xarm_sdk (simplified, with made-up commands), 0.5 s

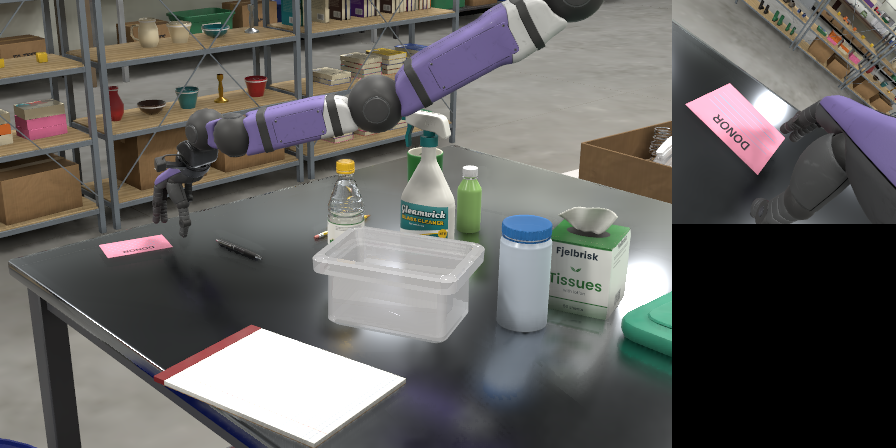R 577 437 49, -1 6 -100, 100 -7 -1, 79, tips 16 0 122, 24 94 122, 6 95 123, -8 31 76, -18 32 67. Base. Camera -1007 1379 705, 71 -61 -34, -66 -76 -1
arm.set_servo_cartesian([576.7, 437.3, 48.5, -179.5, -3.2, 86.2])
arm.set_gripper_position(724)
arm.move_thumb(16.0, 0.1, 122.4)
arm.move_index(24.1, 94.3, 121.8)
arm.move_middle(6.0, 94.6, 123.4)
arm.move_ring(-8.2, 30.9, 76.2)
arm.move_little(-17.5, 31.5, 66.8)
base.move(0.0, 0.0, 0.0)

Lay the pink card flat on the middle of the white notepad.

arm.set_servo_cartesian([572.8, 445.0, 47.6, -178.9, -5.2, 85.2])
arm.set_gripper_position(732)
arm.move_thumb(15.3, 0.0, 121.7)
arm.move_index(23.9, 95.0, 122.0)
arm.move_middle(6.0, 94.9, 122.5)
arm.move_ring(-9.2, 31.4, 77.6)
arm.move_little(-17.5, 32.2, 70.5)
